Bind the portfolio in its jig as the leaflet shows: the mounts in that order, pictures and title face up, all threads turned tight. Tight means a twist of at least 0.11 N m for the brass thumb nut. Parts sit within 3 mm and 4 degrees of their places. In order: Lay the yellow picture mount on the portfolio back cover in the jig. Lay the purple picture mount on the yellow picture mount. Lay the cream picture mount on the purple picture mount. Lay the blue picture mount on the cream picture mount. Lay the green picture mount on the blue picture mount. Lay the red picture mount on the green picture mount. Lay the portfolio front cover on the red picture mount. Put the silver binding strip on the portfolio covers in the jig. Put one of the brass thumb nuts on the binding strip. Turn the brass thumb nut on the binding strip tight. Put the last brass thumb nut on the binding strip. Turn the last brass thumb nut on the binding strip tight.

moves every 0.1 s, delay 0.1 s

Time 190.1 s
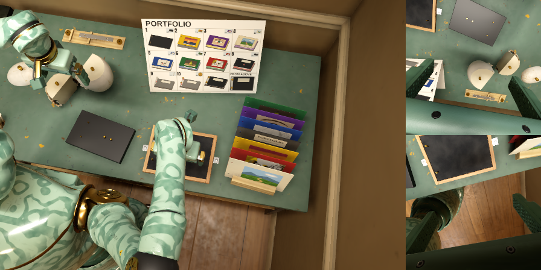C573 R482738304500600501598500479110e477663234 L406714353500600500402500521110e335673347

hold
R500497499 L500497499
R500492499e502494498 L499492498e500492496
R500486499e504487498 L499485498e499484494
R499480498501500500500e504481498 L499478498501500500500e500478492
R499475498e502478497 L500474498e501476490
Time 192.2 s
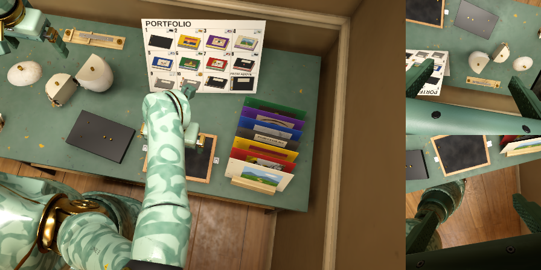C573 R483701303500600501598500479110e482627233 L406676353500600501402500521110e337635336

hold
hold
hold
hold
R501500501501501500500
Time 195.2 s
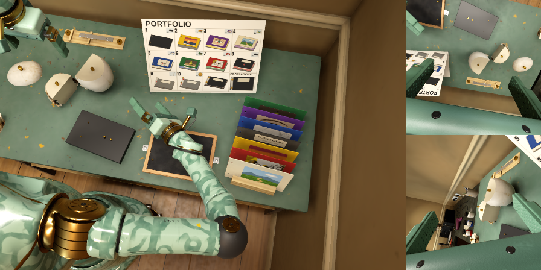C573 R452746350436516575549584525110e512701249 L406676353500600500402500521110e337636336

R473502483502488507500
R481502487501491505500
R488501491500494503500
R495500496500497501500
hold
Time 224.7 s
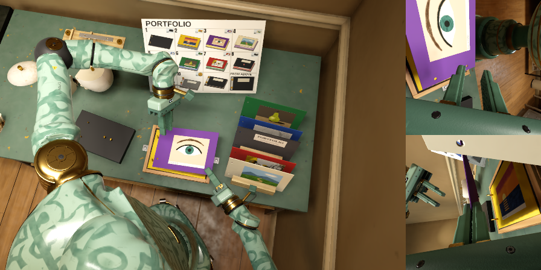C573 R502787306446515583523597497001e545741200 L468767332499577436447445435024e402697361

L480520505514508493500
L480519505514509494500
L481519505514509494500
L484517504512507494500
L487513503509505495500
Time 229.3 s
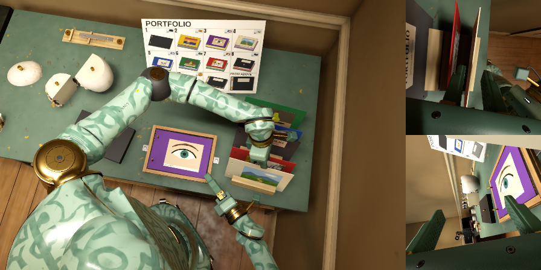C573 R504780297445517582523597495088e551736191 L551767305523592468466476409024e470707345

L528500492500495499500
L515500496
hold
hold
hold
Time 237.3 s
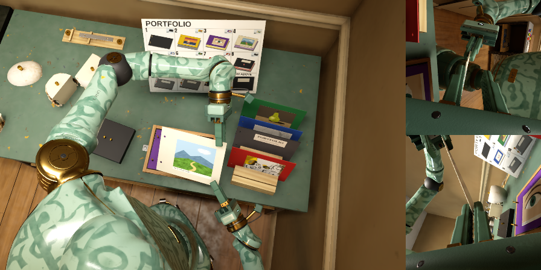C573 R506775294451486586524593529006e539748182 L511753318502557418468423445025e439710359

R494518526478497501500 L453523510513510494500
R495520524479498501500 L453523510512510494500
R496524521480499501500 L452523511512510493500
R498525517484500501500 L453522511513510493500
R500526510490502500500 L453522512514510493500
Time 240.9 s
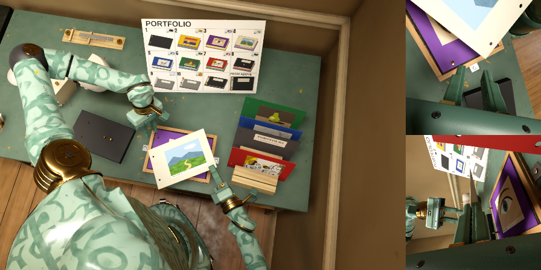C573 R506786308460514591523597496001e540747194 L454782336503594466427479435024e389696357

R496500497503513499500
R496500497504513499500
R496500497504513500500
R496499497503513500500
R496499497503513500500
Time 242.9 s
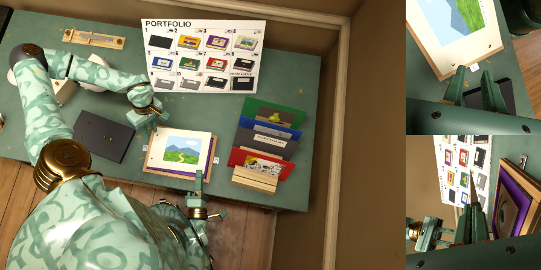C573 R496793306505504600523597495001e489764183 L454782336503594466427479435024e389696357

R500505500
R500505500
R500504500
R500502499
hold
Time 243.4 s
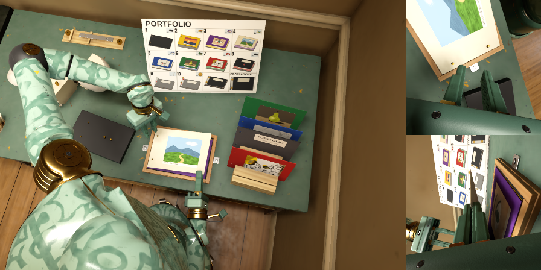C573 R496795306505504600523597495001e489764184 L454782336503594466427479435024e389696357

hold
R500500500
R500500500500500500520 L501498500
L510492501500498500500
R500499500501500500534 L521486503500496499500
R500500500502500500500 L532480505499494499500
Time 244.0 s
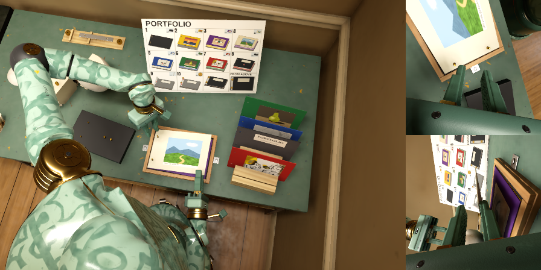C573 R496796306505504600523597495036e489764184 L457780336504594466428479434024e389696357

R500500500503500500526 L539477506499492499500
R500500500503500500500 L545478506499491499500
R500499499503500500512 L549481506499490499500
R500499499502500500500 L551486507499490499500
R500499498502500500500 L552490507499490499500
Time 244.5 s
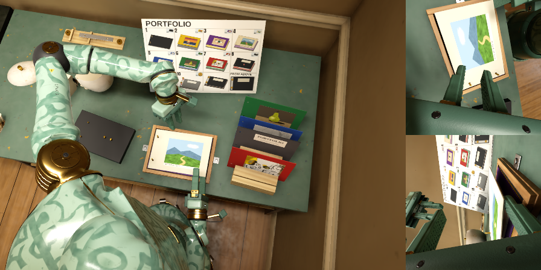C573 R496796305505499600523597500085e489764185 L479769339511593465439479424024e401700361

R500499493 L553495507499490499500
R499500485 L554498508499489498500e542508502
R499500478 L553500508499489498500
R499498475 L553500508500489498500
R498492479 L553501508500489498500
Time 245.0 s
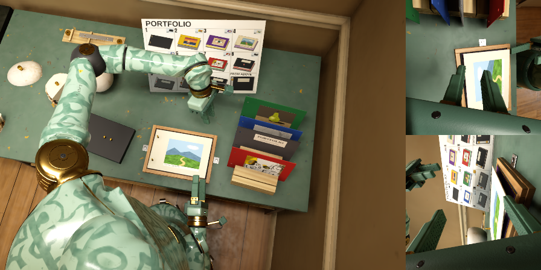C573 R496795299505498600523597501085e489764180 L507767343519592465454477414024e423705362

R499485485 L554502508500489498500
R499476491 L551502508499490498500
R500470494 L546501508500491499500
R500472496 L536501506500492499500
R500478497 L526501504500494499500
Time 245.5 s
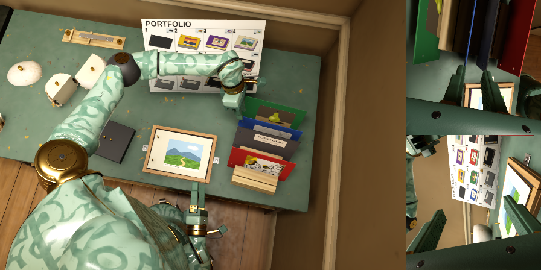C573 R495785292505498600523597501085e489762170 L533768347526591468469476408024e445709358

R499487499 L514501503
L505500502501499499500
hold
hold
hold
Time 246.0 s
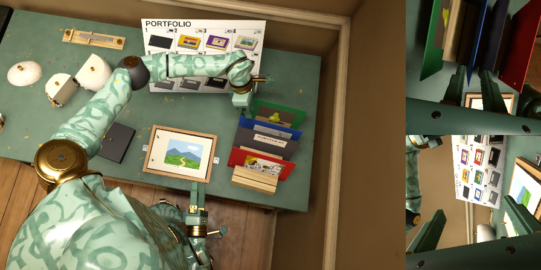C573 R495781292505497600523597501085e489761167 L539768348528591469473476407024e452709355

hold
L499510498
L498520496
L498523494
L499519495
L499515496
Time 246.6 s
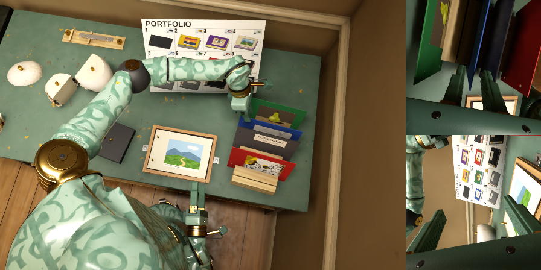C573 R495781292505497600523597501085e489761167 L538774347528591469473476407024e452712354

L499512497
L499507498
hold
hold
L500499500500500500476
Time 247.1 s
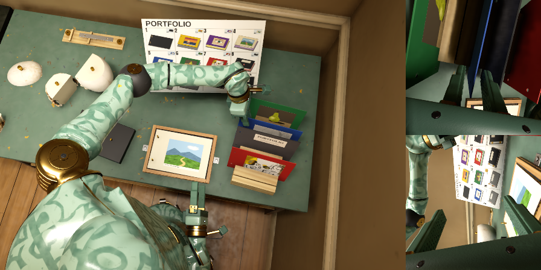C573 R495780292505497600523597502085e489761167 L538780345528591469473476407024e452715353

hold
hold
hold
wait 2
R505497497502497499494 L501488503
R511493494505493498483 L501477505
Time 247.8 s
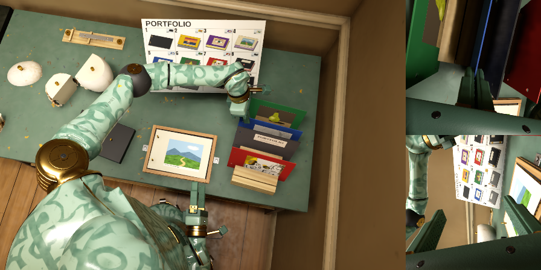C573 R495780292505497600523597502085e489761167 L538780345528591469473476407001e452715353

R517490492508490497500 L502469507
R520488491509489496488e547494497 L503468507
R523487489510487495500e548491499 L503463509
R524487487510486495489e548488501 L503457510
R524487487511486496500 L503452510
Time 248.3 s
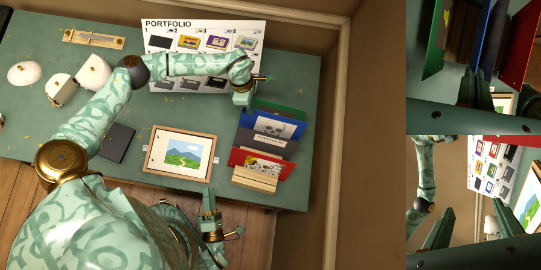C573 R504775288487484598527594519056e510759166 L539765349528591469473476407001e452707356

R524486487511486496490 L503449511
R522487488510487495500 L500448510499500500500
R520488489509488496495 L493448506496501501500
R516491491508491497500 L476465494490502503500
R511493494506493498500 L459484483484503504500
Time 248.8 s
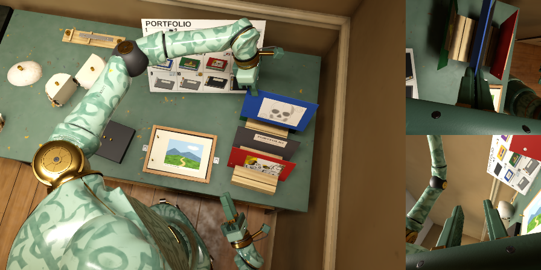C573 R516769281463470588527587541030e529752169 L539739354528590467472474407001e452694358

R505496497503496498500 L450496476481503505500
L449499475481504505500
L448504474481504506500
L449509474480504506500
L449515474480504506500
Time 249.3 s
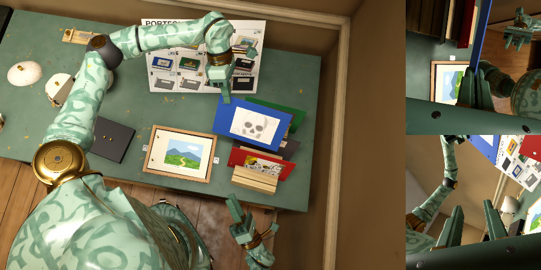C573 R519767280457466584526584548030e533750171 L515735343518578440471446421001e434697363

L450520476481504506500
L452525477482503505500
L457526479484503505500
L466522484487503504500
L476517489490502503500
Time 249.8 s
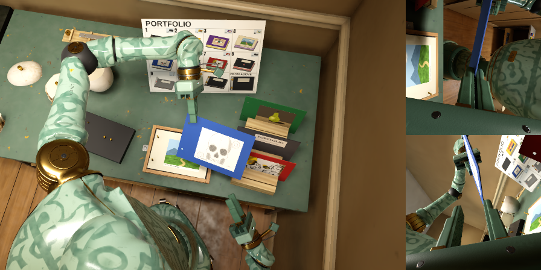C573 R519767280457466584526584548030e533750171 L491745331507556417473422444001e416704362

L487510493
hold
L499500499
hold
R499499501
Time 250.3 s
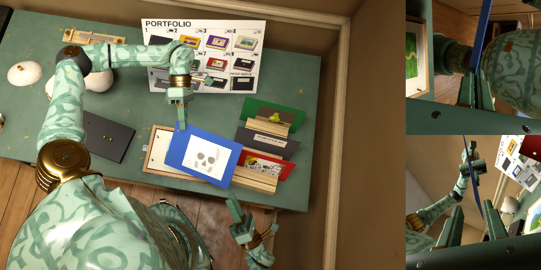C573 R519767280457466584526584548030e533750171 L484750328504549413474416452001e413706362

R496495509
R493492517500499500500
R491491520
R491492518
R492493515
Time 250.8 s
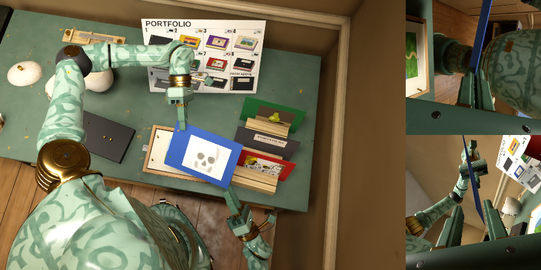C573 R516764286456466583526584548030e533751175 L484750329504549413474416452001e413706362

R494495511
R497497506
hold
hold
R500500499500500500470
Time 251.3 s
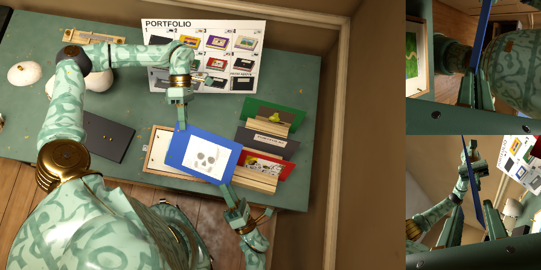C573 R514762290456466583526584548030e532752178 L484750329504549413474416452001e413706362

hold
hold
L500500500500500500500
L500500500
hold
hold
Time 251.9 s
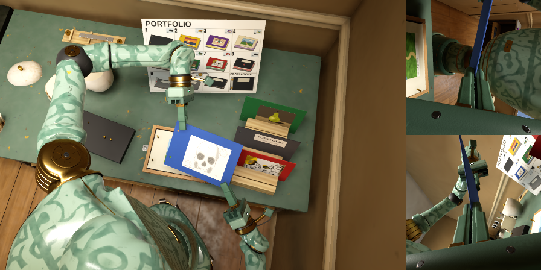C573 R515763290456466583526584548001e532752178 L484750328504548412474416453001e413706362

hold
L500500500500500500523
hold
hold
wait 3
R497503495
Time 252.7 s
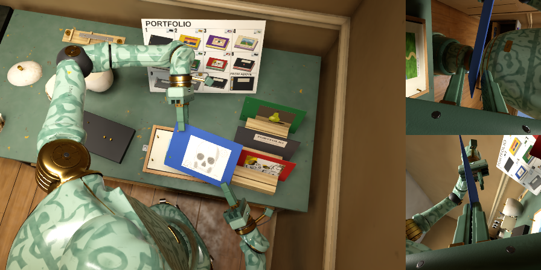C573 R514763290456466583526584548001e532752178 L484750328504548412474416453024e413706362

R494509487
R491515488496499500500
R489519498490498500500
R488519511486497500500 L496503500502501499500
R488519519484496500500 L491508502506503497500
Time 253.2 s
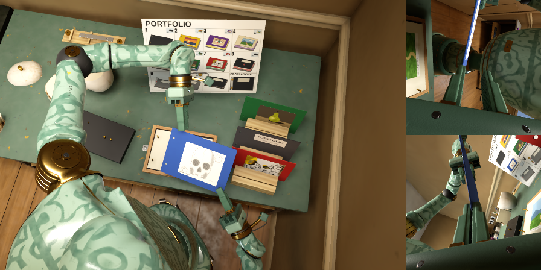C573 R511770288455474585525588540001e532752175 L484750328504548413474416452024e413706362

R489517522483496500500 L486514503509505496500
R490517522483496500500 L482518504512507494500
R490516521483496500500 L480521504513509493500
R490517521483497500500 L479521504514509493500
R490518521484497500500 L479522504514509493500
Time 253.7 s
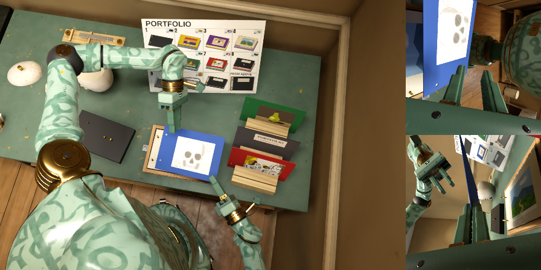C573 R505779299448500586523596514001e538749185 L476759330500564423460429442024e408704361

R491521518485497500500 L479521505514509493500
R494523513489497500500 L479521505514509493500
R497523506494499500500 L479521505515508493500
R499517501 L479521505515508493500
R499508499 L480520505514509493500
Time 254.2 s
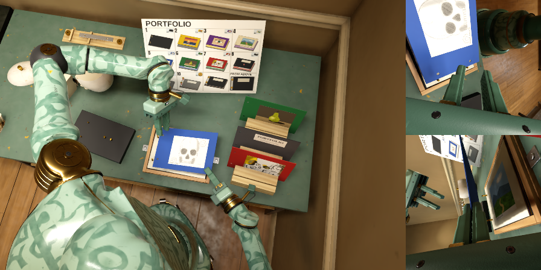C573 R502790306445516582522597496001e541745198 L465771333499582442442452434024e399701360

L480520505514509494500
L482519505513508494500
L484517504511507494500
R500499500 L487513503509506495500
L491508502507504497500
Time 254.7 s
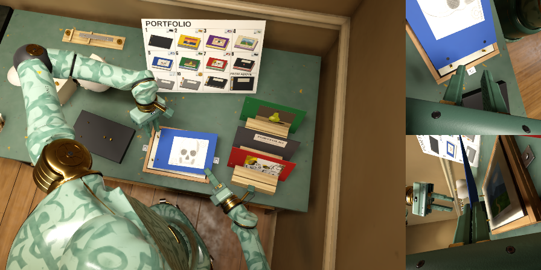C573 R502791306446516582523597496001e540746199 L456781335502592462428475435024e390697357

hold
hold
hold
R493501502500499500500
R487502503
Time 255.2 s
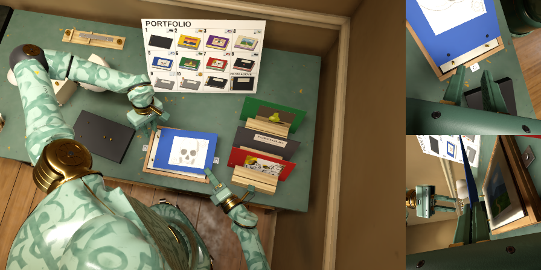C573 R502791306446516582523597496001e540746199 L454782336503594466426479435024e389696356

R486502503
R489501503
R494502502
R498505500
R500505499
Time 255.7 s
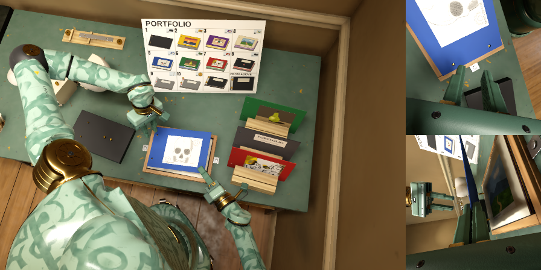C573 R496793308445517582523597496001e537748201 L454782336503594466427479435024e389696356

R499505500
R500505500
R500504500
R500502500
hold
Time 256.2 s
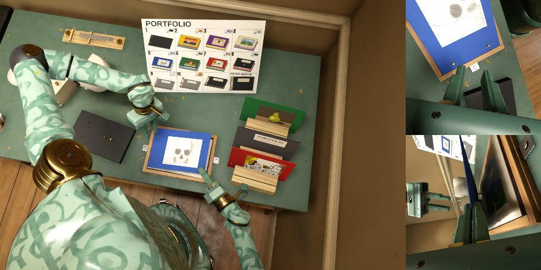C573 R496796308445517582523597496001e536749201 L454782336503594466427479435024e389696356

hold
hold
R500500499500500500520 L510492503499497498500
R500500499500500500540 L522484507498495497500
R500499500500500500540 L534478512497493496500
R500499500500500500540 L543476515496491494500
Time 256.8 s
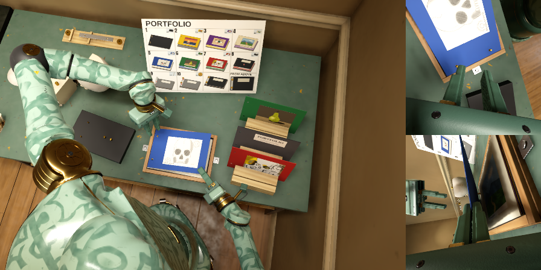C573 R496796308445517582523597496001e535749202 L458779337506593465428480433024e390696357

R500499500500500500540 L548477516495489493500
R500500499500500500540 L551481517495489493500
R500500499501500500540 L553486518495489493500
R501500499500500500520 L554490519495488492500
R504499494 L555495519495487492500
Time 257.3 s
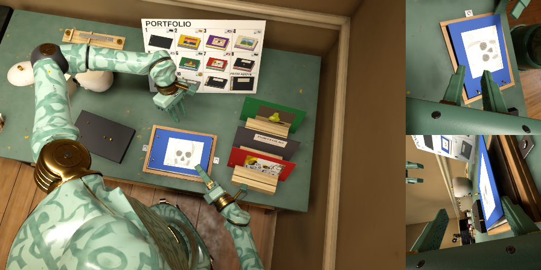C573 R496796308445517582523597496081e535749201 L483769346523588460439481423024e401702360

R508499488 L555499520496487492500
R512500481 L555501520496488492500e536513501
R514499479 L555501520496488492500e537513499
R512492482 L555501520496488492500
R508484488 L554501520496487492500
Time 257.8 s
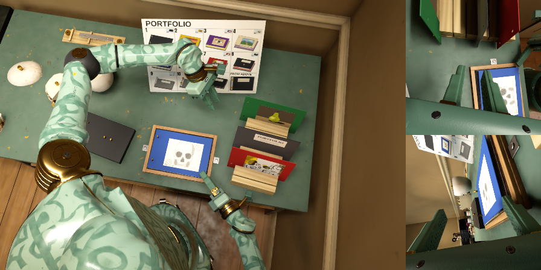C573 R501796301445517582523597495082e539747195 L513767356543580459455480413024e419709361

R504476493 L552500520496488492500
R502470495 L548501519496488493500
R502472497 L538502515497491494500
R501478498 L528501511499493496500
R500487499 L515501506500496497500
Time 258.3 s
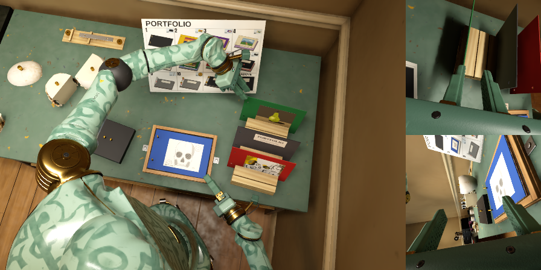C573 R504784297445517582523597495082e546741189 L538767365560570462470476408024e440716357

R499495499501499500500 L505500503
hold
hold
L499510498
L499519496500499500500
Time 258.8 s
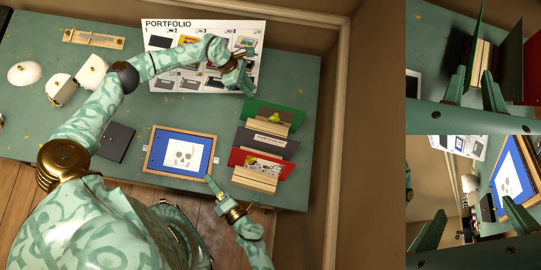C573 R504781297444517582523597496082e548740188 L542768367563568464472476407024e443717355

R500499500 L499522495
R500499500 L498519495
L498515496
L498512496
L499506498
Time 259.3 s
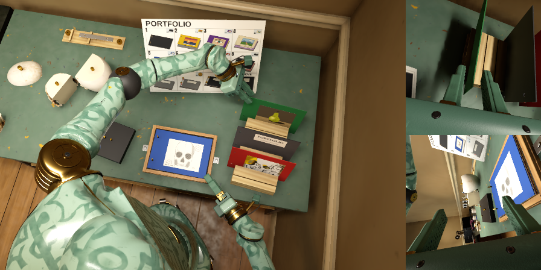C573 R504781297444517582523597496082e548740188 L542777365564568464473476407024e444721353

hold
L500500500
L500500500501500500476
hold
hold
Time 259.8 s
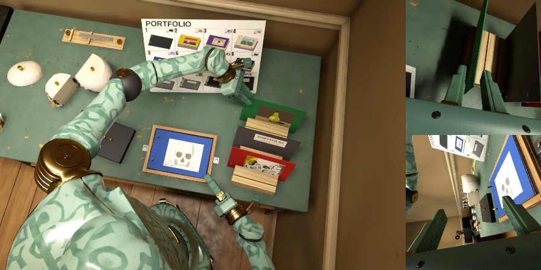C573 R504781297444517582523597496082e548740188 L542779365564569465473477407006e444722352

hold
hold
hold
R503497496504501500494 L500489503
R507493492508502500484 L501478505
R511490488512503500500 L502469507500500500500
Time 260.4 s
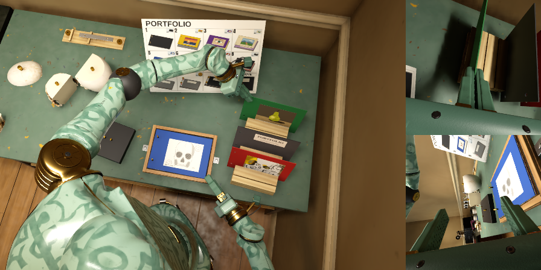C573 R505780296445514583523597499066e547740187 L542776365563569464473476407001e444721353

R513487487515504500489 L503467507
R514487485516504500500e480515477 L503463509
R515486484517504501490e480513480 L503459510
R515486483518504501500 L503453510
R515486483518505500490 L503451510
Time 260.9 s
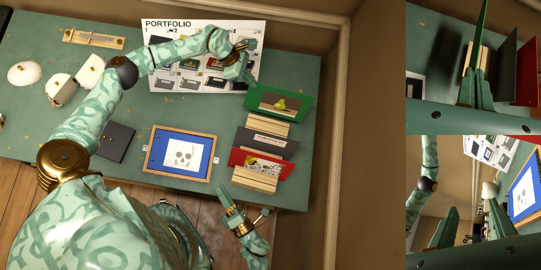C573 R512773288451490586523594524045e539747176 L543757370563569464473476407001e443713357

R515487483516505500500 L501448510499500500500
R514488484515504500495 L496448506497500500500
R510490487512503500500 L480463491492501502500
R506492492509502501500 L463482475487503504500
R503495496505501501500 L453494466484504504500
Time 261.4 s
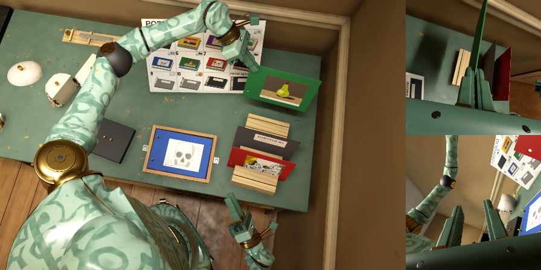C573 R519768280456469584526585545030e534750171 L538735370561567459473469409001e441701361

L451498464483504504500
L450502463482503505500
L451504463483503505500
L452508463483504504500
L452512464483504504500
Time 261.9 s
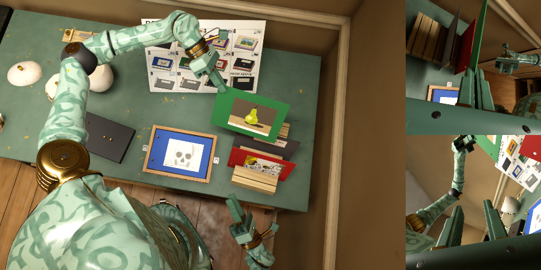C573 R519767280457466584526584548030e533750171 L513735352554557438472442423001e417704362

L453517465483504504500
L455521467484504504500
L459523469485503504500
L462523472487503504500
L469520478490503503500
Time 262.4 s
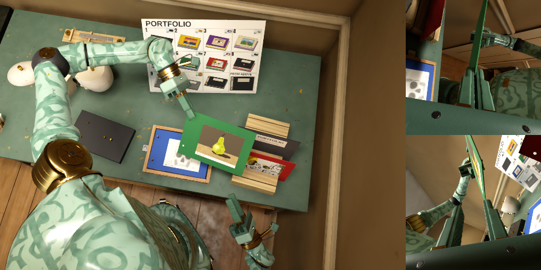C573 R519767280457466584526584548030e533750171 L490745335546541421473422444001e399704359

L477515484492502502500
L488508491495501501500
hold
hold
hold
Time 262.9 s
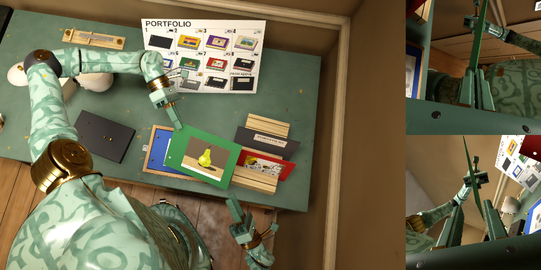C573 R519767280457466584526584548030e533750171 L482750329543534417474416452001e394704357

R495497508
R490493516
R488491520
R490492518
R492494514
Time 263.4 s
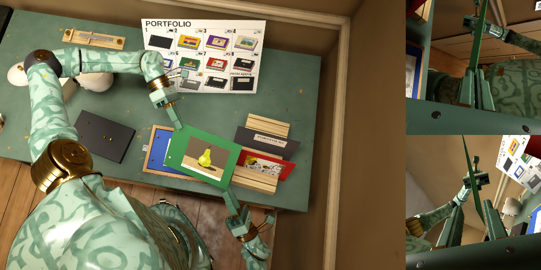C573 R516764286457466584526584548030e532751174 L482750329543534417474416452001e394704357

R495496510
R497497506
hold
hold
R500500499500500500470
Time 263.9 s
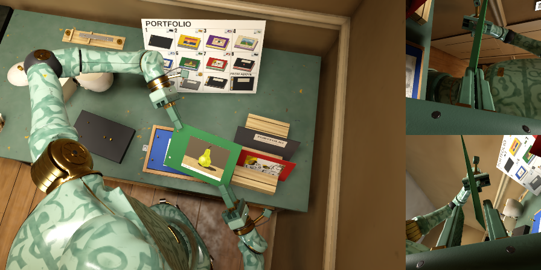C573 R514763290457466584526584548030e532752178 L482750329543534417474416452001e394704357

hold
hold
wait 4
R500499500501500500500
hold
hold
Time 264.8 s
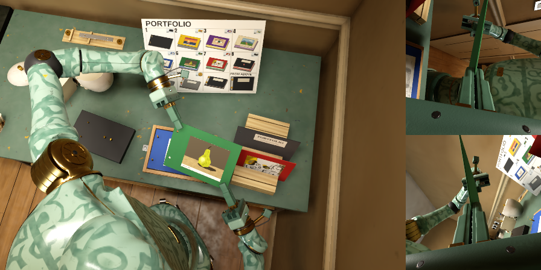C573 R514763290457466584526584548001e532752178 L482750329543534416473416453001e394704357

L500500500500500500523
hold
hold
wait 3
R499501498
R496506491
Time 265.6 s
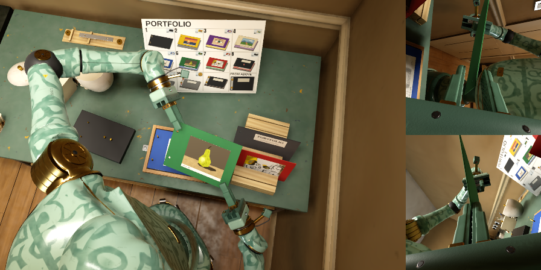C573 R514763290457466584526584548001e532752178 L482750329543534416473416453024e394704357

R492513485498500500500
R489517492493499500500 L499499499
R488519505488497500500 L499500499501500500500
R489519516485496500500 L495505501505503500500
R490518522483496500500 L491510502508506500500
